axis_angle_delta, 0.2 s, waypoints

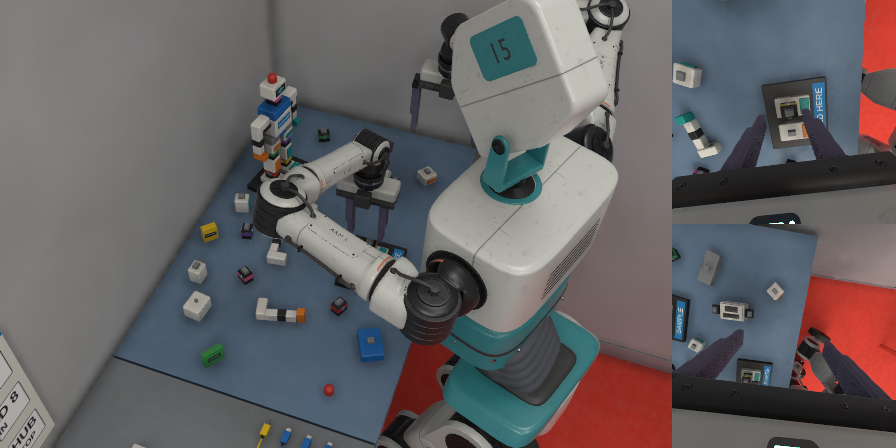R 376 -279 248, 1 -1 -100, -93 -37 0, 128. L 392 -32 95, 0 0 -100, -93 -38 0, 59. Base. Camera -293 857 1389, 43 -50 -75, -75 -66 1

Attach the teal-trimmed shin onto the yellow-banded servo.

right position: 0.0 0.0 0.0; rotation: -0.34 0.94 -0.07 0.9; gripper: 12.7
left position: 3.6 1.1 1.0; rotation: -0.74 -0.52 -0.43 0.3
base: 0.0 0.0 0.0
